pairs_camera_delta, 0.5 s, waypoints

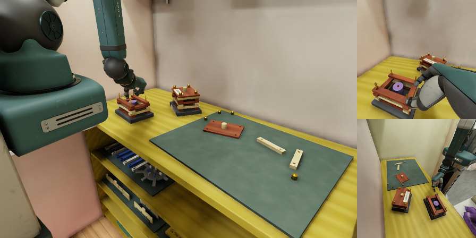R -199 -105 920, -37 52 77, 78 -28 56, 20, tips 15 22 124, 15 71 126, 6 44 74. Base. Camera 424, -1 -91 -42

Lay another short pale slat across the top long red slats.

position x=+179 y=+44 z=-62 rotation rx=-11.6 ry=+10.9 rz=-17.9 grip=+3 thumb thumb_x=+0 thumb_y=-2 thumb_z=+0 index index_x=+0 index_y=+2 index_z=+0 middle middle_x=+0 middle_y=-1 middle_z=+0 | base forward=+0 left=+0 turn_left=+0.0
